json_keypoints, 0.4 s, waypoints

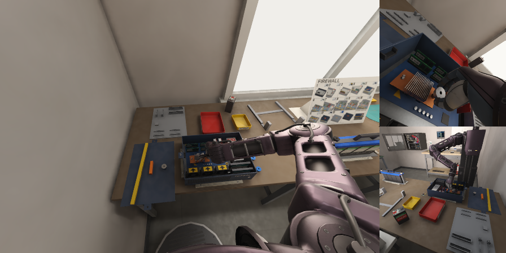R 445 -184 61, -1 0 -100, 97 -23 -1, 17, tips 12 24 105, 21 54 106, 5 54 105, -8 34 52, -17 33 47. Base. Head -12 48. Camera 127 -19 661, 66 -14 -74, -21 -98 0
{"arm": {"points": [445.6, -184.0, 180.9, 426.5, -179.5, 61.0, 463.0, -188.1, 60.8], "thumb": [11.7, 24.0, 104.7], "index": [20.8, 54.4, 105.6], "middle": [5.0, 53.7, 105.0], "ring": [-8.2, 34.2, 51.9], "little": [-17.4, 33.4, 46.9]}, "base": [0.0, 0.0, 0.000], "head": [-0.211, 0.837]}

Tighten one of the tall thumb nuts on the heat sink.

{"arm": {"points": [446.0, -182.4, 180.6, 437.2, -174.5, 60.7, 453.4, -189.6, 60.6], "thumb": [14.8, 40.1, 99.7], "index": [19.2, 44.9, 102.7], "middle": [4.7, 48.1, 102.9], "ring": [-8.1, 34.1, 49.0], "little": [-17.6, 33.2, 43.9]}, "base": [0.0, 0.0, -0.001]}
